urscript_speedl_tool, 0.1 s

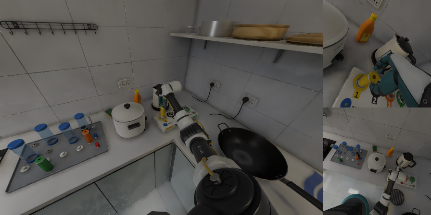R 23 493 714, -2 100 -1, -42 0 91, 37, tips 15 20 124, 24 72 126, 6 71 126, -10 43 56, -22 42 51. Base. Head -45 34. Camera 1465, 1 58 81, 100 -2 0

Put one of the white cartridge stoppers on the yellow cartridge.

speedl(in_tool([0.006, -0.007, -0.183, 0.00, 0.00, 0.00]), a=5)
rq_move(156)
set_thumb([0.001, 0.012, 0.001])
set_index([0.000, 0.000, 0.000])
set_middle([0.000, 0.000, 0.000])
set_ring([0.010, -0.020, 0.010])
set_little([0.010, -0.010, 0.010])
set_base([0.000, 0.000, 0.00])
set_head([0.00, 0.00])
